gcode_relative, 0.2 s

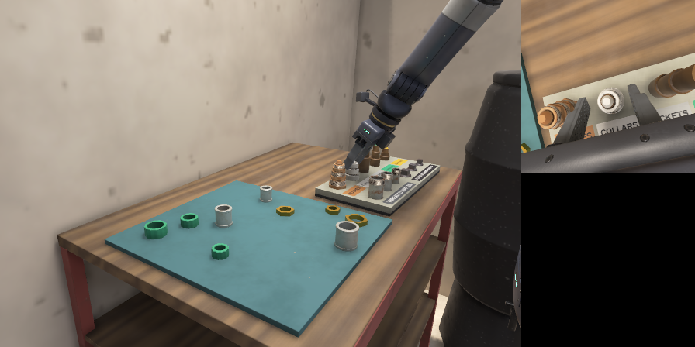R 545 -246 892, 49 -3 -87, -6 -100 0, 54. Base. Camera 204 628 1168, 55 -77 -32, -81 -59 0

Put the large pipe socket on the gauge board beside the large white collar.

G91 G1 X-0.6 Y1.2 Z12.5 A0.0 B0.0 C0.2 S53.6
